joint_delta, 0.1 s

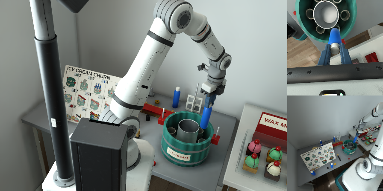R joints 44 22 113 0 44 -95, 402 -326 1062, 0 0 -100, 78 -62 0, 21. Torso joints 599. Base. Camera -675 -181 1852, 80 11 -59, 18 -98 6

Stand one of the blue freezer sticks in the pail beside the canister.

R515509494500497460495 B500500500
